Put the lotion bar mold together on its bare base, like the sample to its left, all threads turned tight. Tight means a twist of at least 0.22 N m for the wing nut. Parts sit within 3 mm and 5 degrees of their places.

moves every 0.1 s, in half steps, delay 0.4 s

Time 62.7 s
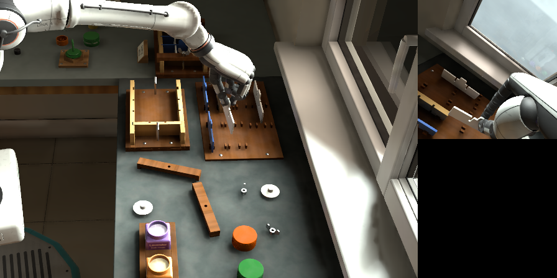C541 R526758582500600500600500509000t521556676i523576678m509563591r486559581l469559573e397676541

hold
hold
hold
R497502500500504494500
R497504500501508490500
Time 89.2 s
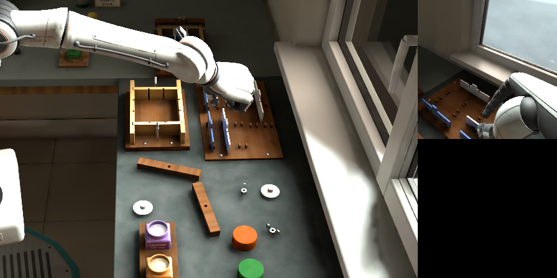C541 R524756580490590541597500524003t521548677i522583678m509562605r486557594l469555585e399676532

R500516497503508500500
R499508499
hold
hold
hold
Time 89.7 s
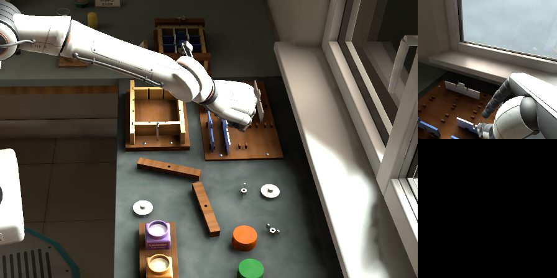C541 R526763578495588548599500510003t521548677i522583678m509562605r486557594l469555585e399676531

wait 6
R497502500
R497508500
R499510499500502500500
R499510499
R497508500
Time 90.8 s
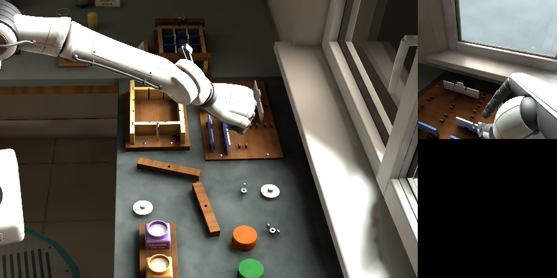C541 R526763578495588548600500510003t521548677i522583678m509562605r486557594l469555585e399676531

R497510500
R499510499
R499510499
R499506499
hold
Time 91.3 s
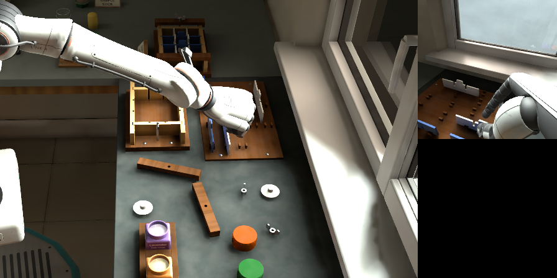C541 R526767578496588548600500509003t521548677i522583678m509562605r486557594l469555585e400676532

hold
Rt500502500
Rt500506500i500496500
Rt500506500
Rt500506500i500495500
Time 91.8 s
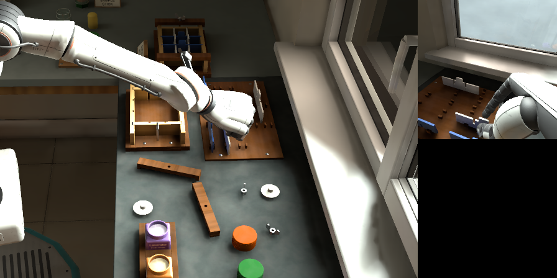C541 R526769578496588548600500509003t521548677i522583678m509562605r486557594l469555585e401676532

Rt500506500i501495500
Rt500505500i501495500
Rt500502499i500498499
Rt501507497i501493497m500500498r500500498l501500499
Rt501513495i502487495m500500495r500500496l501501496
Rt502517494i503484494r500500496
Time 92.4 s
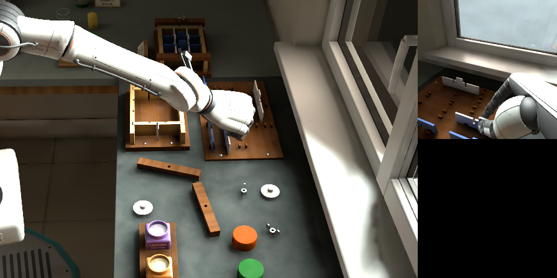C541 R526769578496588548600500509000t521556678i523579679m509562605r486557594l469555585e400676532

Rm500500495r500500496l501501496
R499486499m500500496r500500496l501501496
R499468499m500500496r500500496
R493446502m500500496r500501496l500501497
R482428508m500500496r500501496l500501497
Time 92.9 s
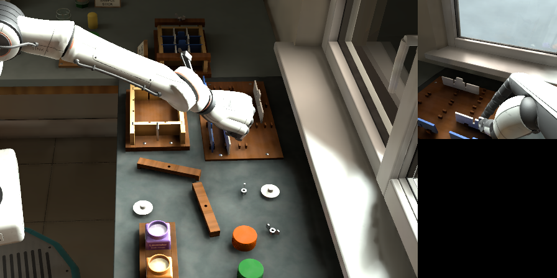C541 R526769578496588548600500509000t522557676i523577678m509562601r486557590l470556581e400676532

R451430520m500500496r500501496l500501497
R410450536497500500500m500500496r500501496l500501497
R385474548m500501496l500501497
R378490550496498499500r499502498
R385500546494498500500
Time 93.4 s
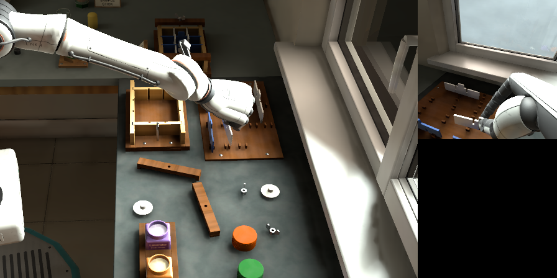C541 R521755580496588548600500508000t521558676i524577678m509562594r486558583l470558575e392673532

R395502541m500501499r499502499
R419502533
R441506524
R465506514
hold
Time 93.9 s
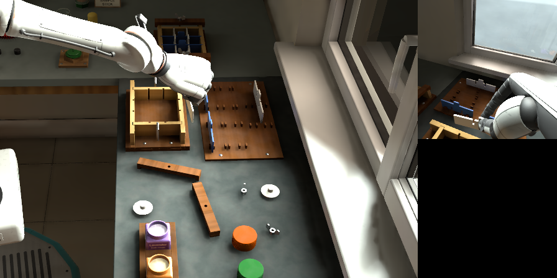C541 R491752592498589545600499508000t521558676i524577678m509563590r486560580l469559572e365667529

R497500500499498501500
hold
hold
hold
hold
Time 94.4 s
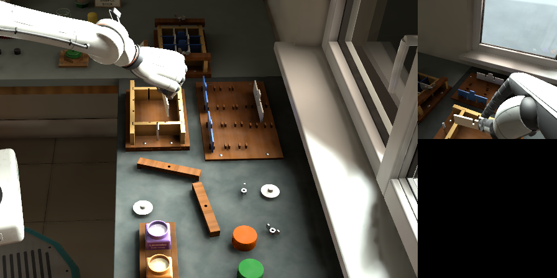C541 R483753596497589545600499508000t521558676i524577678m509564589r486560580l469559572e359667527

R499502499500506500500
R497506497499512499500
R496504499499512499500
R497500500500512497500
R497502500
R497506500499502499500
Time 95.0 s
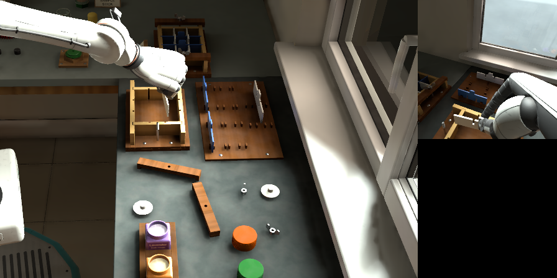C541 R482754595499590544600499504000t521558676i524577678m509564589r486560580l469559572e358667527

R500508500
R500508500
R499508499
R499506499
R500504500
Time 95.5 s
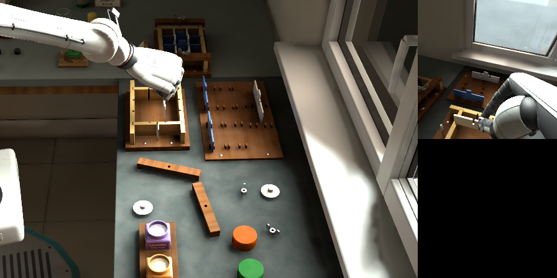C541 R482755596502590543600498499000t521558676i524577678m509564589r486560580l469559572e357668526

R500502503503500500500
R500504500
R498504496506500500500
R500504494
R500502494506500500500
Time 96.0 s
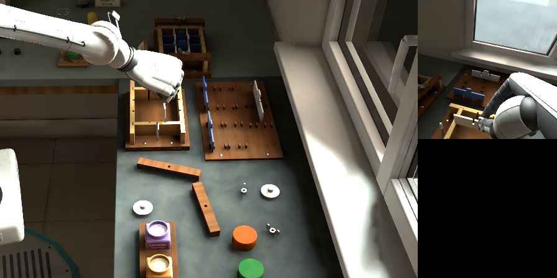C541 R482757596502590544600498499000t521558676i524577678m509564589r486560580l469559572e358667527

R498502496
R498500496
Rt503515495r500501499
hold
hold
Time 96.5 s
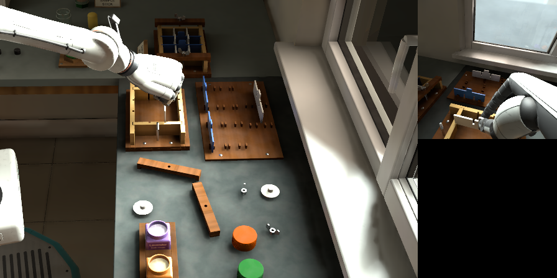C541 R482758596502588547600498499000t521558676i524577678m509564589r486560580l469559572e357667527

R500510497
R500522497
R499526499
R500522500
R500520500
R499518499
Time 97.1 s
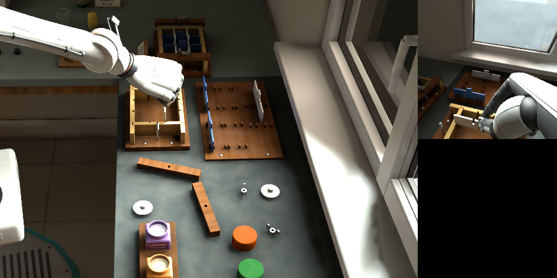C541 R482760595502588547600498499000t522557676i524577678m509564589r486561579l469559572e358667527

R499516499
R499512499
R499506499
hold
hold
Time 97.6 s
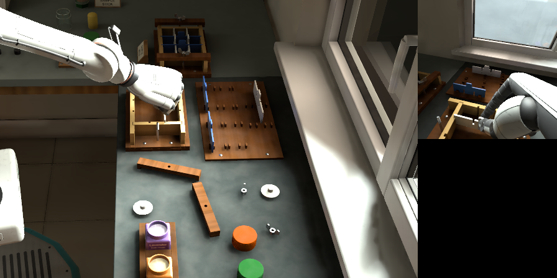C541 R482766595502588548600498499000t522557676i524577678m509564589r486561579l469559572e361667528

hold
hold
R500502500
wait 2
Rt502512496i501489496
Rt501504499i501496499
Rt500499500i500501500
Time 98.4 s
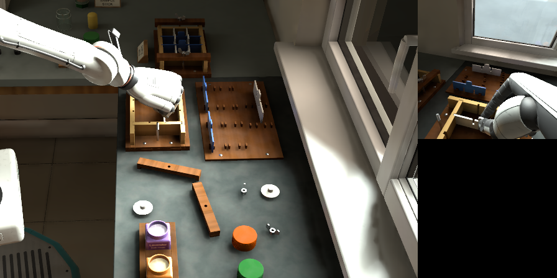C541 R482767595502588548600498499000t522557676i524577678m509564589r486561579l469559572e361667528

Rt500499500i500501500
Rt500498500i500502500
Rt500498500i500502500
Rt500494500i499505500m500499502r500499502l500499502
Rt500494500i499505500m500501505
Rm500498509r500497508l501497507
Rm500499505r500498505l501498505
R499496499m500498509r500496506l502497505
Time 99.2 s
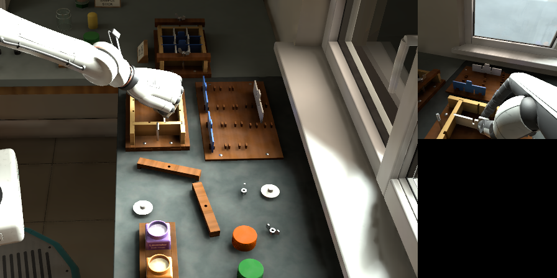C541 R482768595502588548600498499000t522553677i524580678m509564590r486561580l469559572e361667528

R500482497m500500507r500497505l501499506
R504468498m500500507
R523462505r500500503l500501504
R547466511r500501502
R578478519499498501500
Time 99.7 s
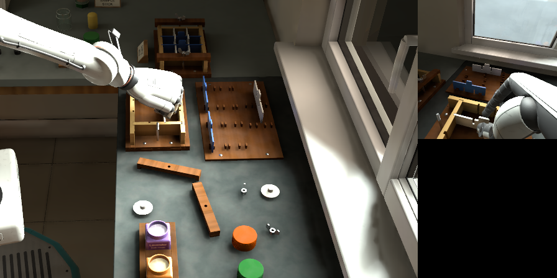C541 R482765595502588548600498499003t522549677i523585678m509562603r486555590l470555582e361667528

R601490524501496501500r500501502
R611498528501494501500
R615498529501494499500
R617498531501496499500
R615498529503496497500
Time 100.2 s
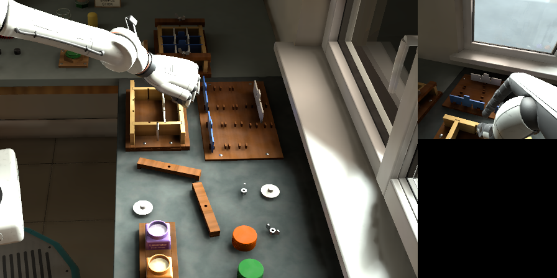C541 R498759600500588547600499500003t522549677i523585678m509562605r486556593l470556584e374668533

R615498529503496497500
R608500528503496497500
R597504526503498497500
R583508520503500497500
R558514514503500497500
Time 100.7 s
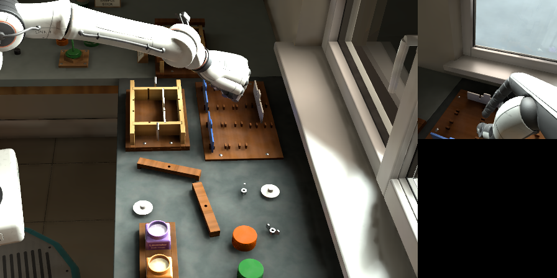C541 R530759608496588547600501507003t522549677i523585678m509562605r486557594l470556584e404679541

R533516509
R514510505
hold
hold
hold
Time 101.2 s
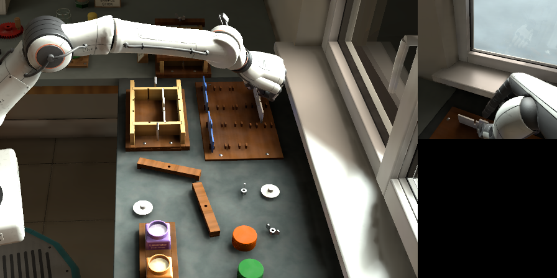C541 R550763613495588548600501509003t522549677i523585678m509562605r486557594l470556584e422693546

hold
R499500499
R499504499
R500508500
R501510499
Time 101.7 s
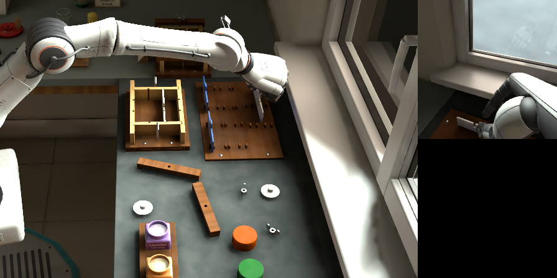C541 R550763613496587548600500509003t522549677i523585678m509562605r486557594l470556584e422694546

R500508497
R499508499
R499508499
R499508499
R499508499
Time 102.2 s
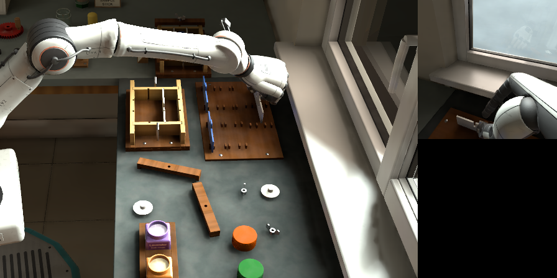C541 R551766613496587548600500509003t522549677i523585678m509562605r486557594l470556584e423694546

R499508499
hold
hold
hold
hold
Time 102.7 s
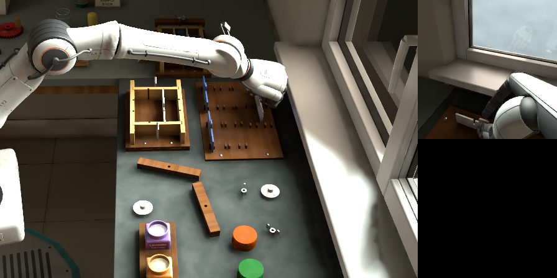C541 R551769613496587548600500509003t522549677i523585678m509562605r486557594l470556584e423695546

hold
R497496500
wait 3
Rt500505500i500496500
Ri500495500
Rt500505500i500495500
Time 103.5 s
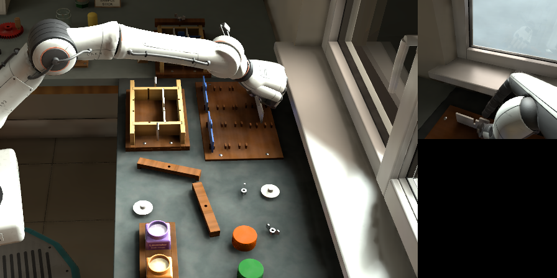C541 R550769613496587548600500509003t522549677i523585678m509562605r486557594l470556584e423694546

Rt499505500i500495500
Rt500504500i501495500
Rt500505500i501495500
Rt501504498i501495498
Rt501510496i502490496m500500496r500501497l500500497
Rt501516494i502484494r500500496l501500496
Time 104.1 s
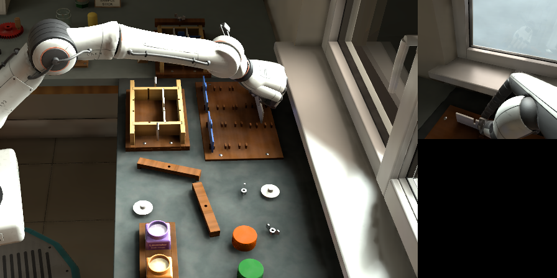C541 R550769613496587548600500509000t521555677i523578679m509562605r486557594l470556584e423695546

Ri502485494m500500495r500500496l501501496
R499492499i502485494m500500495r500500496l501501496
R499476499t502515495i503485494r500500496
R494458497m500500496r500500496l501501497
R486438495m500500496r500501496l500501497
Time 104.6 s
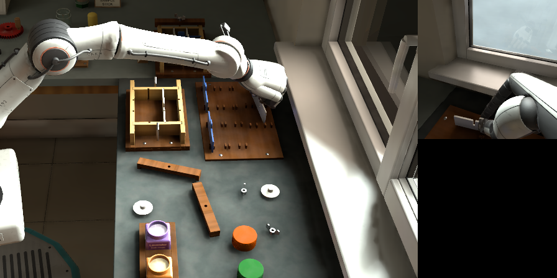C541 R550769613496587548600500509000t521557676i523576678m509562600r486557590l470556580e423695546

R467428491500502500500
R435432485m500500496r499501496l500501497
R405452479499502499500m500500496l500501497
R388474473497502500500m500501496r499501497
R378490472497502500500
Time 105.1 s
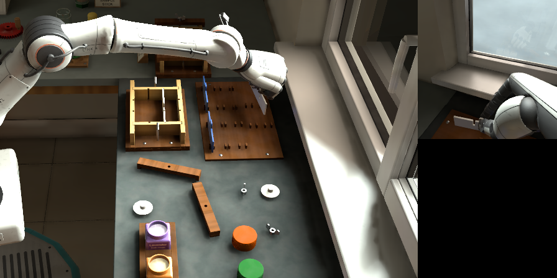C541 R547757612496587549600500508000t521557676i524576678m509562594r487558584l470558576e418690545

R380498472497502500500t502515495m500501498r500502499l500501499
R378500472496502502500
R379502471496502502500
R378502472496502502500r499502499
R380500472496502502500
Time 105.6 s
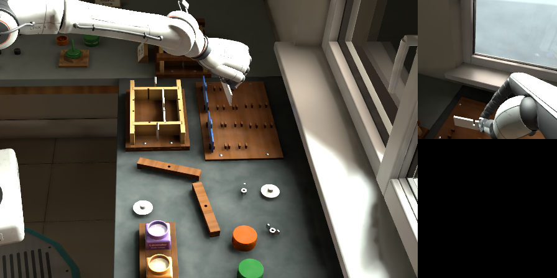C541 R518750606500588548600497504000t521557676i524576678m509564590r486559580l469559573e389672537

R385500473
R397504475497500503500
R419508481
R443512487497500503500
R466514492
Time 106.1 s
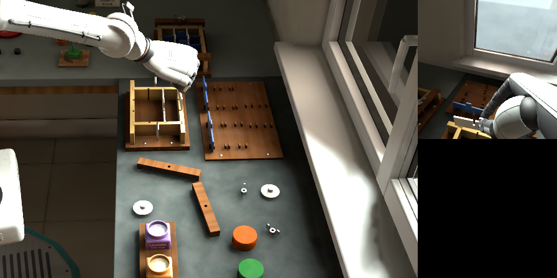C541 R483750597503589546600496500000t521557676i524576678m509564589r485561580l469560572e359667527

R484508496
hold
hold
hold
Rt503515495
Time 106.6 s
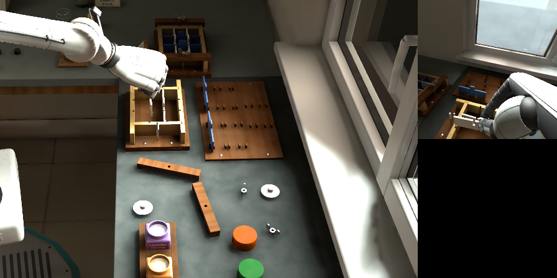C541 R472753595503589545600496500000t522557676i524576678m509564589r485561580l469560572e346669522

R500500500
hold
R501500499
hold
hold
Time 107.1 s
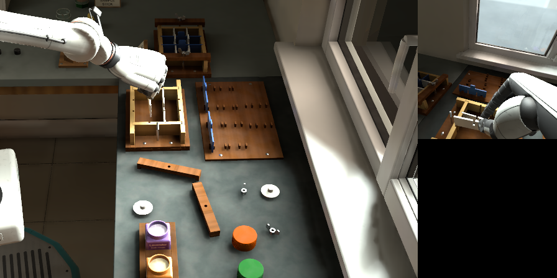C541 R472753595503589545600497500000t522557676i524576678m509564589r485561580l469560572e347669522

hold
R499504501500504500500
R497508503499508501500
R497508500500508500500
R499508499
R499510499500500500500
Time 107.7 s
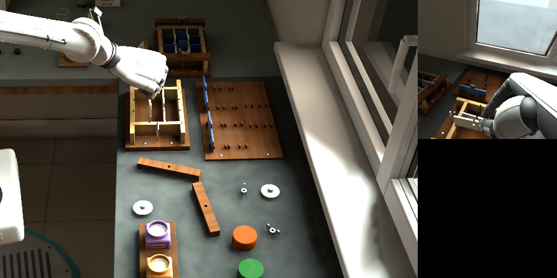C541 R472754595503590544600497498000t522557676i524576678m509564589r485561580l469560572e347669522

R500510500
R500508500
R500504500
R499504501
hold
